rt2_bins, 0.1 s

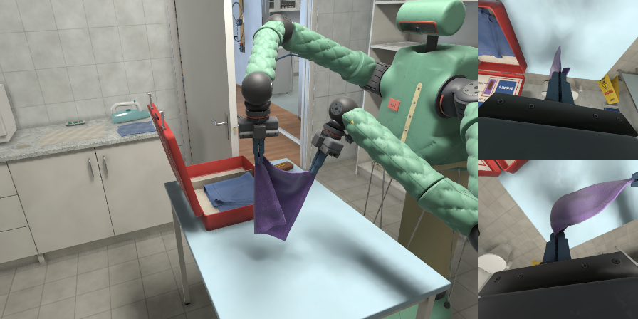R 841 147 389, 0 0 -100, -96 29 0, 3. L 647 148 308, 41 -7 -91, 17 99 0, 2. Base. Camera 1218 1010 808, -31 -86 -41, -93 36 -4

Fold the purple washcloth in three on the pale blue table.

0 131 132 123 128 127 121 255 129 132 129 130 137 133 255 128 128 128
